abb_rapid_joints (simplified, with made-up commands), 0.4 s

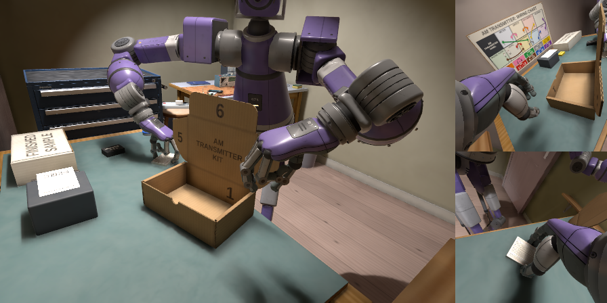R joints 27 85 -29 127 104 -50 -67, 294 -238 27, 0 0 -100, -1 100 0, 54, tips 15 11 125, 23 79 126, 7 80 126, -10 40 66. L joints 86 30 -29 69 86 -87 -38, 604 147 186, -7 -24 -97, -44 88 -18, 26, tips 15 -27 124, 24 -67 125, 6 -68 125, -10 -40 66. Torso joints 421. Base. Camera 1002 198 419, -87 -27 -41, -31 95 5
T_ROB_R: MoveAbsJ [26.7,85.1,-28.8,127.0,103.6,-49.9,-66.9], v10, fine, tool0;
T_ROB_R: g_MoveTo 53.7;
T_ROB_R: Set_thumb [15.1,10.7,124.7];
T_ROB_R: Set_index [23.4,78.9,125.9];
T_ROB_R: Set_middle [6.5,80.0,125.7];
T_ROB_R: Set_ring [-10.3,40.1,66.4];
T_ROB_L: MoveAbsJ [86.2,29.9,-29.4,69.1,85.6,-86.8,-38.4], v10, fine, tool0;
T_ROB_L: g_MoveTo 25.6;
T_ROB_L: Set_thumb [15.5,-26.7,124.2];
T_ROB_L: Set_index [23.9,-67.1,125.3];
T_ROB_L: Set_middle [6.2,-67.6,125.4];
T_ROB_L: Set_ring [-10.2,-40.2,66.1];
Set_torso [421.4];
Set_base [0.0,0.0,0.0];

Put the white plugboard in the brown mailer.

T_ROB_R: MoveAbsJ [27.3,87.4,-27.8,128.6,105.6,-49.8,-66.1], v40, fine, tool0;
T_ROB_R: g_MoveTo 35.5;
T_ROB_R: Set_thumb [16.0,27.4,122.6];
T_ROB_R: Set_index [22.9,71.7,124.4];
T_ROB_R: Set_middle [6.5,71.0,123.6];
T_ROB_R: Set_ring [-10.3,40.1,63.3];
T_ROB_L: Set_thumb [15.3,-26.7,124.1];
T_ROB_L: Set_index [23.9,-67.3,125.3];
T_ROB_L: Set_middle [6.3,-67.7,125.1];
T_ROB_L: Set_ring [-10.2,-40.2,66.2];
Set_base [0.0,0.1,0.0];
